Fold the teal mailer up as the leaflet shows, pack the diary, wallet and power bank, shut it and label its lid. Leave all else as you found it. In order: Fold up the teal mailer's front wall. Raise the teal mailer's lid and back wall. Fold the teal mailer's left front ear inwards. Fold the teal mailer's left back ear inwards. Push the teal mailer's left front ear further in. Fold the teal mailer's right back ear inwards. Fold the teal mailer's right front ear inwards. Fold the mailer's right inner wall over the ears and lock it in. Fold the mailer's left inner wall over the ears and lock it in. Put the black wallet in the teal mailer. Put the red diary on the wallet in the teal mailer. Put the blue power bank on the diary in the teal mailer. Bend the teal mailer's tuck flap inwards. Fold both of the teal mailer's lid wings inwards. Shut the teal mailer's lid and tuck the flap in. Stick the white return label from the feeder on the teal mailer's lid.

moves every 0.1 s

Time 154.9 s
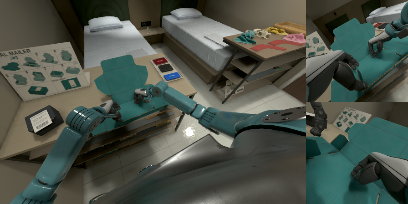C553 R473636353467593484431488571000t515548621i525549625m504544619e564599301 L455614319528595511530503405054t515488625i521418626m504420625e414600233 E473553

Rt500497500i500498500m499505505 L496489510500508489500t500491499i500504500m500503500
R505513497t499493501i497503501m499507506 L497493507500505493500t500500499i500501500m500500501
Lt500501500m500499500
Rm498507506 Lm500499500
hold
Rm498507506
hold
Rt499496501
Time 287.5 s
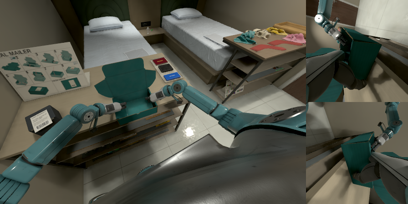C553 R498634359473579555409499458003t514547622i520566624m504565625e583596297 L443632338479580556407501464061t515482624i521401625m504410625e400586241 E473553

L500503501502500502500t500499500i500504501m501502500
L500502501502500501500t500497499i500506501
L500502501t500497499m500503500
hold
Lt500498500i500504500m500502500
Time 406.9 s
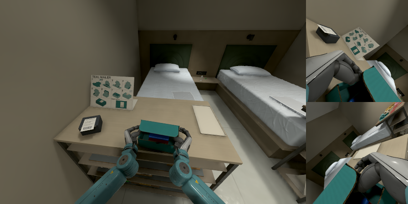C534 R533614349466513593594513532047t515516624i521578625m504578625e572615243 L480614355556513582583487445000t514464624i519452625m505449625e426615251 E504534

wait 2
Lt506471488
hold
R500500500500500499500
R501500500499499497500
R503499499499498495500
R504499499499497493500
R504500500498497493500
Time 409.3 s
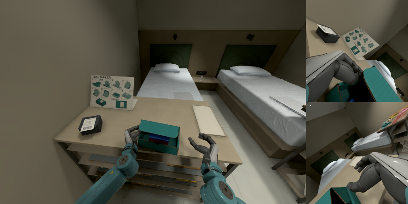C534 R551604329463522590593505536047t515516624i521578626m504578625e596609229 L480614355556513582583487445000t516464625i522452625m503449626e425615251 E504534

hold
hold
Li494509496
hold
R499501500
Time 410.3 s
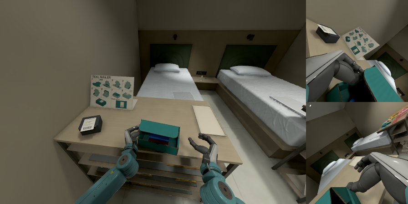C534 R551604329463523590593505537047t515516624i521578626m504578625e595609228 L480614355556514582583487445000t517465625i525453625m504450625e426615251 E504534

R501495502494494493500t500492500i500508500m500508500
R502493503492491489500
R501493503491490487500
R501493504490489487500
R501493504490489487500
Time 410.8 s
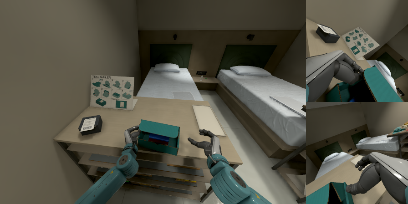C534 R552602330456542580586495550063t515508624i521585626m504586625e604603234 L480614355556513582583487445000t517465625i525453625m504450625e425615251 E504534

R501493504490489487500e520479519
R501493504490489487500
R501494504490489487500
R500494504490489487500
R500493504490489486500
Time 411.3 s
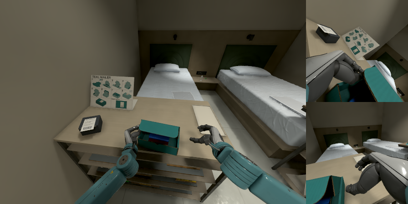C534 R552599332455565561572486568063t515508624i521586626m504586625e612593244 L480614355556513582583487445000t517465625i525453625m504450625e426615251 E504534

R500493504490489486500 Lm500509495
R500493504490489487500
R500494504490489487500
R500494504490489487500
R500494504490489487500
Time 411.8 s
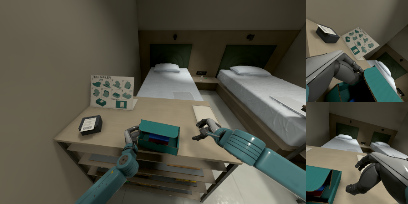C534 R552596333465586537551485585063t515508624i521586626m504586625e614585255 L480614355556513582583488445000t517465625i525453625m503449625e426615251 E504534

R500494504490489487500
R498494505490489487500
R494494506490489487500
R487494508490490488500 Lt503470486m502510494
R471496511491492491500e472491538
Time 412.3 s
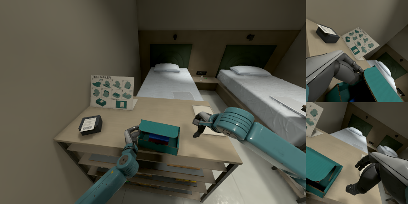C534 R549594336481597514531492595063t515508624i521586626m504586625e610578268 L480614355556514582583488445000t517465625i525453625m503449625e426615251 E504534

R456498515492494494500e460494542
R447500516494496498500e453497539 Li495512494
R447501516496499500500e452498531
R453504514496500501500e457498524 L500500500
R460506513495499502500 Li500511495m501511494
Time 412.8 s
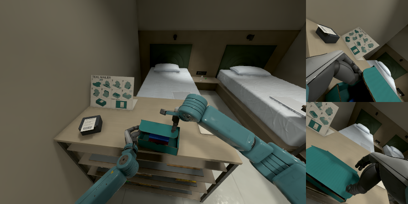C534 R524595343483599503526502596063t515508624i521586626m504586625e587576286 L480614355556513582583488445000t515464624i518452625m503449625e426615251 E504534

R465509512494498502500
R468510511493499502500
R473512510493499502500e477493509
R479513508494499502500e486490508
R488514506495499502500e493495504
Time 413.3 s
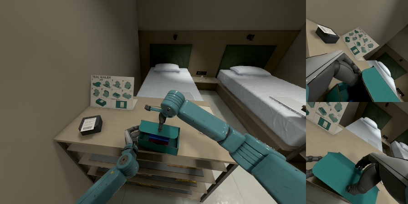C534 R509601348480598490524514596063t515508624i521586626m504586625e573573292 L480614355556513582583488445000t514464624i517452625m501449625e426615251 E504534

R495514503496499502500 Lt505471487m504512494
R499509501
R500505499
Lm498510495
Lt504471487m498508496
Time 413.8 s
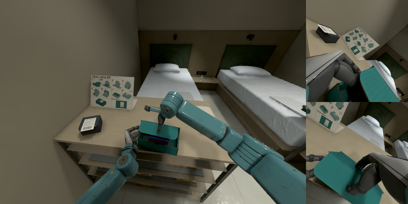C534 R509603348479597488523517596065t515507624i521586626m504587625e573573292 L480614355556513582583487445000t513464624i517452625m504449625e426615251 E504534

hold
Rt501501500m500498500 Lt503485495i502507498m501505498
Lt501500500i500501500m500501500
Lt500501500i500499500m501500500
Rm500498501 Lt500501500i499499500m501499500
Lt501501499i499496500m501497499
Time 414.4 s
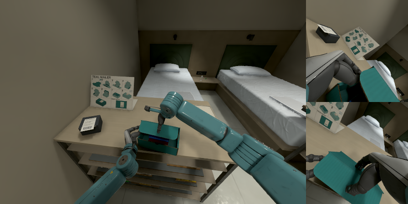C534 R509603348479597488523516596065t515507624i521586626m504587625e573574292 L480614355556513582583487445002t513467625i517452625m506449626e425615251 E504534

Rt501502501m500498501 Lt501501500i499496500m500496500
Lt502507499i499485500m500489500
Rt500502500m500498500 Lt502513499i500476498m500485500
Lt501515500i502474500m499482500
Ri500498500 Lt500513501i503482501m499489500
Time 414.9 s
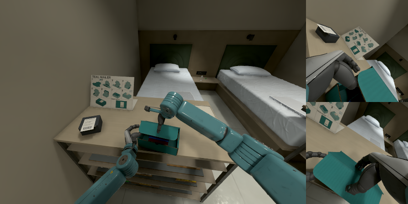C534 R509604348479597488523517596063t516508625i521586626m504586625e573574292 L480614355557513581582487445026t515476624i517437624m506433626e425615251 E504534

Rt500504500i500496500m500497500 Lt500506500i502490501m499492499
Lt500501500i502497500
Rt500502500i500499500m500498500 Lm499497500
Rt499500500i500501500
Rt499499500i500502500m500499500
Rt500498500
hold
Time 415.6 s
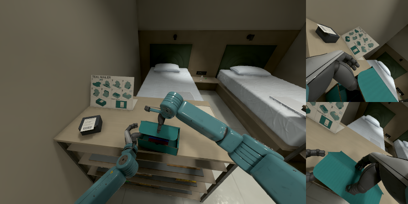C534 R509604348479597488523517596061t515508625i521584626m504586625e573574292 L480614355557513581582487445046t515484624i521422625m504422625e425615251 E504534

Ri500501500
Rt500499500
Rt500499500i500501500
L499500500501502502500
Rt500499500 L498499501501506504500e493499496
L496499501501509507500
L495499501500511508500
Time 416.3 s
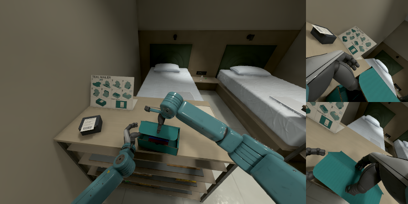C534 R509604348479597488523517596064t516507625i521585626m504586625e572574292 L479614355562516577579492439046t515484624i521422625m504422625e422615251 E504534

Rt500501500 L496499501500510508500
Ri500499500 L497499501501508506500
Rt500502500 L497499498501505504500
L496498492500503502500
Rt500501500 L495497486
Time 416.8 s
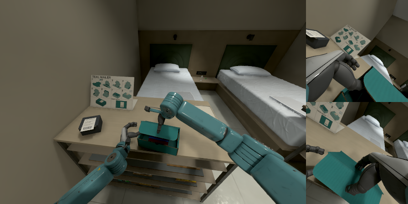C534 R509604348479597488523517596063t516507625i521584626m504586625e573574292 L478613355569521569571500430046t515484624i521422625m504422625e413612252 E504534

Rt499500500i500501500 L493496481
L493496477500500499500
Rt500499500 L493495475500499498500
L494496480
L497498490
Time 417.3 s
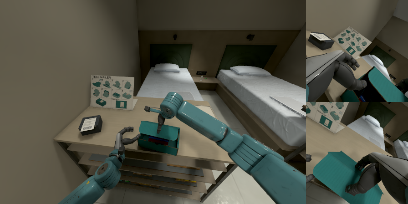C534 R509604348479597488523517596064t515507625i521585626m504586625e573574292 L474611343569521570571499430046t515484624i521422625m504422625e408612242 E504534

Rt500501500
Ri500499500
Rt500502500
Rt500504500i500497500m500498500 L498499501
R500503499503501499500t500505500i500497500 L489496502499500500500e488494504
R500504498506501499500 L479492503498500499500e478488504
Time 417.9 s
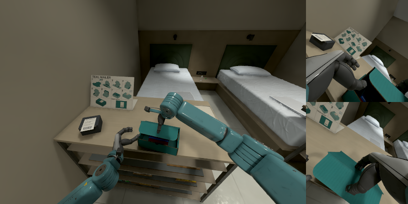C534 R509604348480597490523515596061t515508624i521582626m504586625e573574292 L472610343569521570571498430046t515484624i521422625m504422625e406611242 E504534

R500505498507502498500m500498500 L469488504498500499500e471483503
R500505498508502498500 L465486505498499499500e469480501
R500505499508502497500t500506500i500497500m500495500 L469488504498499499500e473481501
R500505499509502498500i500496500 L476491504e480485501
R500505499509502498500t501506500m500495500 L487495502499500500500e489492500
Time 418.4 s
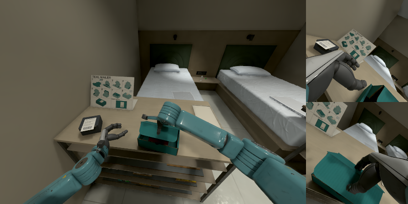C534 R509606348483599504526500596055t515511625i521580626m505583625e574577290 L457604345569522569572495431046t515484624i521422625m504422625e392602243 E504534

R500505498509502498500t501506500i500497500m500495500 L496498501
R500505499509502497500t501507500
R500506499508502497500i500497499m499495499
R500506499509502498500t502507499i500497499
R500506499509502498500m499496499
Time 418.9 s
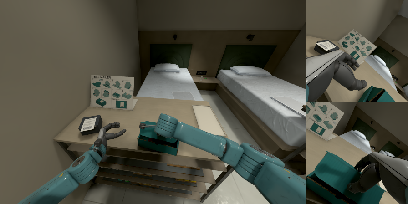C534 R508608348488597520529484594049t514514624i521576625m504580625e575580288 L456604345569522569572494431046t515484624i521422625m504422625e391601243 E504534

R500505499509502497500
R500505499510502497500t502506500i500497500m500496500
R500506500510502497500
R501506501511502498500m500496500
R500506501511502497500
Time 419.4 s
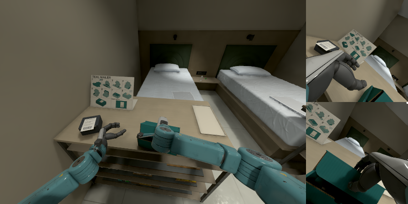C534 R509610348493592537530466589043t514517624i521574625m504576625e574583287 L456604345569522569572495431046t515484624i521422625m504422625e391601243 E504534

R500506501511502497500m500499500
R500505501511503497500e497503498
R501504501510502498500t501505500i500496500m500496500
R501502501506501499500
hold
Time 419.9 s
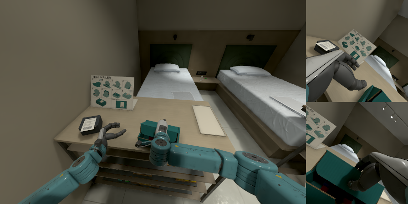C534 R509612348498585552531451582039t516520624i521572625m504575625e573585286 L456604345569522569572495431046t515484624i521422625m504422625e391601243 E504534

Rt500505499
hold
hold
R500506499504501498500t500503500
R499511496508501497500t500502500i500499500
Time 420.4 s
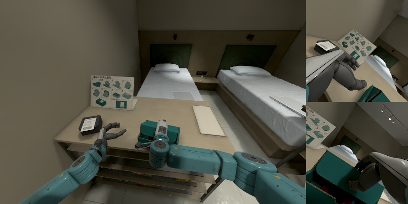C534 R509612348499584554531449580038t516520624i521572625m504574625e573586285 L456604345569522569572494431046t515484624i521422625m504422625e391601243 E504534

R499514495510500497500t500501500i499500500m500499500
R499515495511500497500t500501500i500501500
R499514496510500497500t499500500
R500512497509500497500
hold
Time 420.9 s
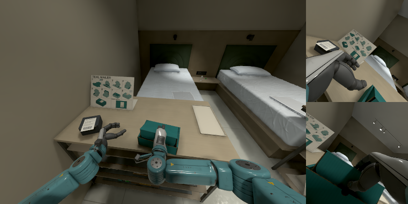C534 R508618346503574568527434570040t515518624i521573625m504574625e571590282 L456604345569522569572494431046t515484624i521422625m504422625e391601243 E504534

hold
R501501501
hold
hold
R500501501500501500500
R500500500495502501500t500501500m500499500
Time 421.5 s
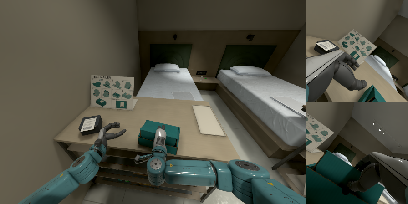C534 R508619345504573568528434570041t515518624i521573625m504574626e571591282 L456604345569522569572494431046t515484624i521422625m504422625e391601243 E504534

R499500500490502502500t500499500m500501500e498496504
R499499499487503502500i500501500
R499499499485503502500t500499500i500502500m500501500
R499499498485501503500t500498500i500502500m500501500
R499500497487499504500t500497500i500503500m500502500
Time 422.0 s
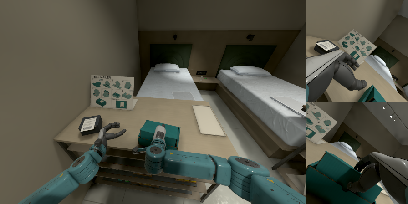C534 R507618344502588548533454582048t515515624i521576625m504580626e569589283 L456604345569522569572494431046t515484624i521422625m504422625e391601243 E504534

R499500497489499504500t500492500i500510500m500507499
R499501497489499503500t500490500i500515500m500510499
R499502496489499503500t500493500i500511500m500509499
R500502496490498503500i500504500m500506499e504497502
R500503496491498503500i500499500e504497502
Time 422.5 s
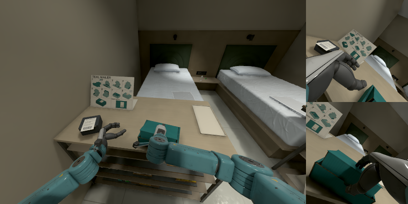C534 R506619341496595531532472590071t515506624i522590625m504594624e571588284 L456604345569522569572494431046t515484624i521422625m504422625e391601243 E504534

R500506497492499503500m500499500e502499501
R499509497493499503500i499497500m500497501
R499511496494499502500m500495501
R499514496495500501500m500494501
R499514497m500493501
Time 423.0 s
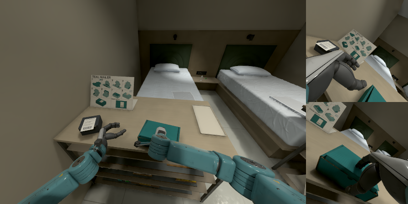C534 R506623339493597522532482593070t515506624i521588625m504593625e571588283 L456604345569522569572494431046t515484624i521422625m504422625e391601243 E504534

R499513498499500501500i500501500m499493500
R500511499m499493500
R500509499
R500507500m500495500
R500509499
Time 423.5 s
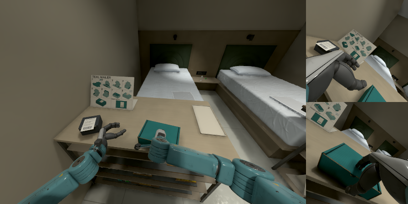C534 R506627339493597522532481593068t515506624i521588625m504588624e571590282 L456604345569522569572495431046t515484624i521422625m504422625e391601243 E504534

R500510499
R500510499
Rm500495502
hold
hold
hold
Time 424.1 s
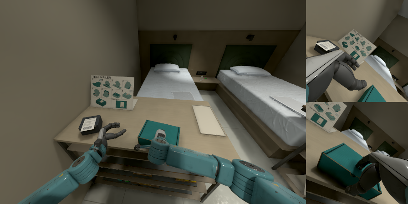C534 R506627339493597524532480592068t515506624i521588625m504589624e571591282 L456604345569522569572495431046t515484624i521422625m504422625e391601244 E504534

R500499499497500501500m500495502 L493500500500499505500t500495500i500505500m500505500
R500489499498500501500 L486499500501498510500
R500480500e502491506 L480498499502497514500t500495500i500505500m500505500
R502474500501500501500m500501500 L478498497502497517500t500496500i500504500m500504500
R508474500503500502500m500503499 L477498497501497519500t500494499i500504499m500502499
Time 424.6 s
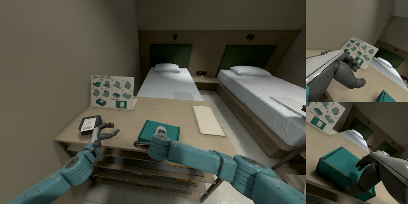C534 R506620338493597523532481593066t515506624i521588625m504584626e572588284 L448604344561533572574510433035t515478624i521429625m504428625e386597242 E504534

R515476501504501503500m500504499 L478499498501497519500t500499500i500501500m500502500e484483500
R529479501506502507500 L478499498502497518500t500496500i500503500m500502500e486484500
R542483501509502511500 L478499498502497518500t501487497i500508498m500505499
R550486502510502513500e557498474 L479499497502497518500t500498500i500501500m500501500
R551486502510502513500e556494470 L480498497502497518500t500505501i500497501m500498501
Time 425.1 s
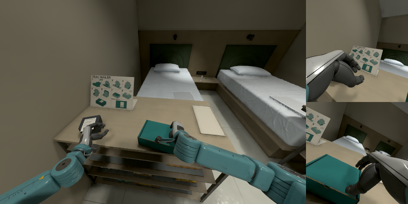C534 R525609340477590537539473588068t515506624i521588625m504588625e591587277 L434603343541550577569539438022t516470623i521434624m504432625e379589242 E504534

R550486502510503513500e552492466 L479499498502497518500m500497501
R547488501510502512500e547491463 L479500498502497518500
R539490501509502510500e537490468 L479500498502496519500
R529493501506501507500 L480500498502496519500
R516496502503501504500 L479500498502497518500
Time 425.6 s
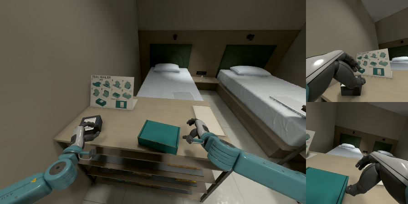C534 R544602341464578550547469583068t515506624i521588625m504588625e613582261 L423603342518557580555562444031t515476625i521431625m504430626e375582241 E504534

R505499501 L479500498501497518500
L478500498501497518500
L479500498502497518500
R500500500 L479500498502497518500
L478500498502497518500e494486501
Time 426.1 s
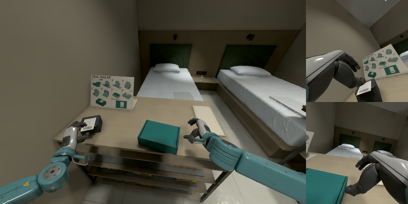C534 R545602341464578551548469582068t515506624i521588625m504588625e614581260 L410603341495557582534578448031t515476625i521431625m504430626e371576240 E504534

L478501498502497518500
L477502499502496518500
L478513506501497515500
L481524514501498512500
L487527518
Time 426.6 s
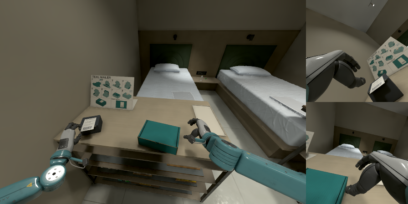C534 R545603341464578551548469582068t515506624i521588625m504588625e614581259 L399610344476550583514587452031t515476625i521431625m504430626e371576240 E504534

L493524516
L497514509500500500500
L499505503
hold
hold
L499507506
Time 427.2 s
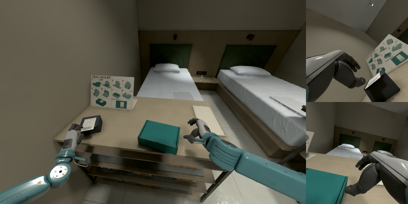C534 R545602341464578551548469582068t515506624i521588625m504588625e614581260 L397615348476550583514587452031t515476625i521431625m504430626e375582241 E504534

L497514513
L496517516
L496517516
L496517515
L496515515
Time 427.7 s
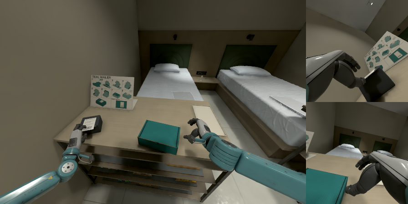C534 R545603341464578551548469582068t515506624i521588625m504588625e614581260 L396622355476550583514587452031t515476625i521431625m504430626e380589245 E504534

L497511513
L497507510
L497504509
L498503509
L498502510
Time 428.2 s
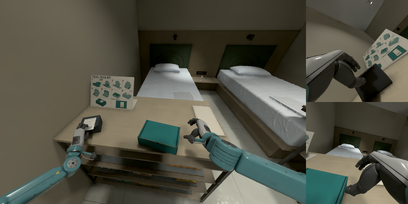C534 R545602341464578551548469582068t515506624i521588625m504588625e614581260 L394627361476550583514587452031t515476625i521431625m504430626e384592249 E504534

L497502509
hold
L499501501
L500500500
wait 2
Lt500494500i500505500m500506500
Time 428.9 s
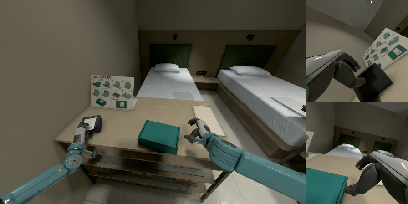C534 R545603341464578551548469582068t515506624i521588625m504588625e614581259 L393627363476550583514587452031t515476625i521431625m504430626e385593251 E504534

hold
Lt500494500i500505500m500506500
Lt500495500i500505500m500506500
Lt500496500i500505500m500506500
Lt500495500i500506500m500506500
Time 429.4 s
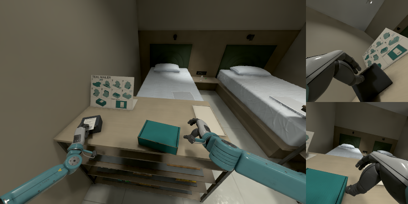C534 R545603341464578551548469582068t515506624i521588625m504588625e614581260 L393627364476550583514587452014t516468625i521439626m504440626e385593251 E504534

Lt499495500i500506500m500506500
Lt499495500i500506500m500506500
Lt500495500i500506500m500506500
Lt500495500i500506500
Lt500494499i500502499m500501499
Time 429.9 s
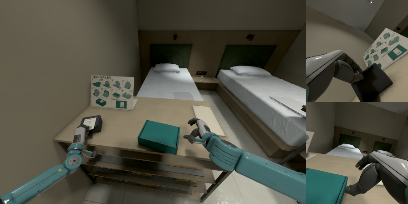C534 R545602341464578551548469582068t515506624i521588625m504588625e614581260 L393627363476550583514587452002t515463625i521446626m504446627e385593251 E504534

Lt501492497i500506497m501504497
Lt502486494i499510495m501507496
Lt502482492i499514494m501510495
Lm500509496
Lt502484494
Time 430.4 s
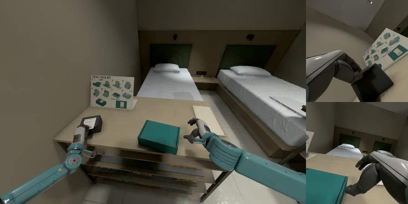C534 R545603341464578551548469582068t515506624i521588625m504588625e614581260 L393626364476549584514587452000t515459624i521448625m504447626e385593251 E504534

hold
hold
hold
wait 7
L501501498
L501499496
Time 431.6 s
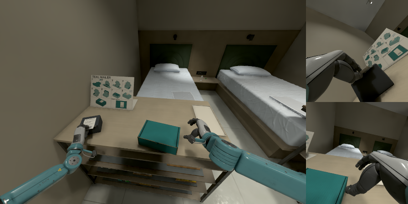C534 R545603341464578551548469582068t515506624i521588625m504588625e614581259 L393626363476549584513587452000t515459624i521448625m503447626e385593250 E504534

L502498494
L503496492
L503494491e493493496
L502493493
L502493494
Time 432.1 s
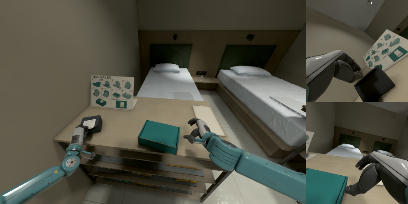C534 R545603341464578551548469582068t515506624i521588625m504588625e614581260 L394624360476550583514587452000t515459624i521449625m504448625e382590249 E504534

L502492493
L502489492
L503487491
L502486491
L502485492
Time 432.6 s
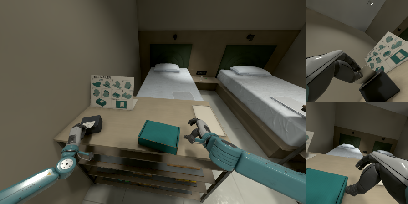C534 R545603341464578551548469582068t515506624i521588625m504588625e614581259 L395617356476550583514587452000t515459624i521449625m504449625e378587245 E504534

L502481492
L503477493
L503471493
L502466493
L502467494e487475500
